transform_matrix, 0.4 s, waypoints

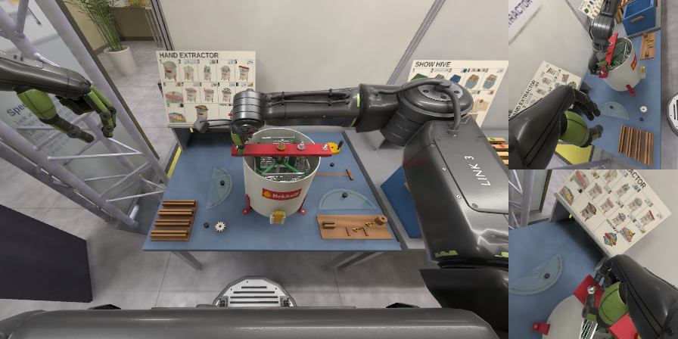R 510 50 1011, 1 -1 -100, 97 25 0, 11, tips 18 28 107, 18 65 108, 7 44 71, -10 41 63, -21 39 57. L 359 299 1194, 0 0 -100, -64 77 0, 15, tips 15 -32 124, 23 -62 125, 6 -62 125, -10 -40 66, -22 -39 60. Base. Camera 100 2 1395, 64 0 -77, 0 -100 0
right matrix: -0.251 0.968 0.007 0.510 0.968 0.251 -0.010 0.050 -0.011 0.005 -1.000 1.011; gripper: 0.011; thumb: 0.018 0.028 0.107; index: 0.018 0.065 0.108; middle: 0.007 0.044 0.071; ring: -0.010 0.041 0.063; little: -0.021 0.039 0.057
left matrix: -0.768 -0.641 -0.004 0.359 -0.641 0.768 0.003 0.299 0.002 0.005 -1.000 1.194; gripper: 0.015; thumb: 0.015 -0.032 0.124; index: 0.023 -0.062 0.125; middle: 0.006 -0.062 0.125; ring: -0.010 -0.040 0.066; little: -0.022 -0.039 0.060
base: 0.000 0.000 0.000

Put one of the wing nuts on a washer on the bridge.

right matrix: -0.251 0.968 0.007 0.510 0.968 0.251 -0.009 0.049 -0.011 0.005 -1.000 1.022; middle: 0.006 0.044 0.074; ring: -0.010 0.040 0.066; little: -0.021 0.039 0.059
left matrix: -0.768 -0.641 -0.004 0.359 -0.641 0.768 0.003 0.299 0.001 0.005 -1.000 1.194; middle: 0.006 -0.063 0.125; little: -0.021 -0.038 0.059
